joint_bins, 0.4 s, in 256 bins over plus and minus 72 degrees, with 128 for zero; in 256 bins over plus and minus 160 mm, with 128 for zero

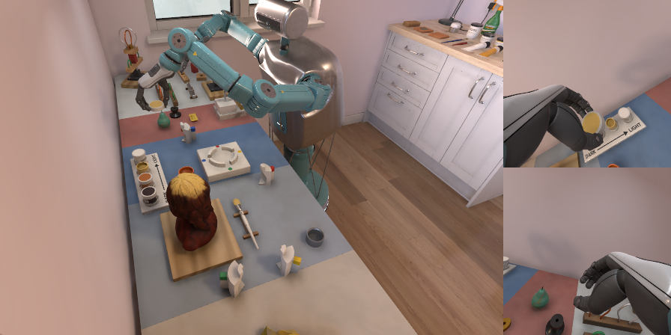R joints 148 70 -111 131 62 -59 94, 569 -236 216, 35 38 -86, 93 -28 26, 26, tips 16 26 124, 24 67 125, 6 68 126. L joints 121 24 -63 62 63 -93 41, 709 191 287, 1 -10 -99, -99 -12 0, 40, tips 15 -18 124, 24 -73 126, 6 -73 125. Torso joints 130. Base. Camera 745 1079 759, -30 -69 -66, -93 37 2

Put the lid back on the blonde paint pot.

128 128 128 128 128 128 128 70 128 128 128 128 128 128 128 128 128 128 128 128 128 128 128 128 68 128 128 128 128 128 128 128 128 128 128 128 116 128
